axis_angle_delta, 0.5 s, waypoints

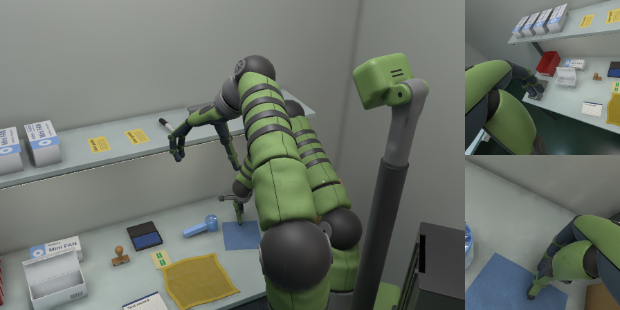R 481 -626 23, -10 1 -99, 41 -91 -5, 10, tips 17 23 147, 15 64 144, 6 34 81. L 361 -13 708, 0 0 -100, -100 0 0, 118, tips 15 27 141, 23 -110 144, 6 -110 144. Camera 14 813 1283, 28 -80 -53, -94 -34 1

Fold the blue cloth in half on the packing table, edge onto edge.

right position: 0.0 0.0 -1.2; gripper: 1.0; thumb: -0.1 -0.6 -0.1; index: 0.0 -0.1 0.0; middle: 0.0 0.0 0.1
left position: 0.0 0.0 0.0; rotation: -0.72 -0.64 -0.26 0.1
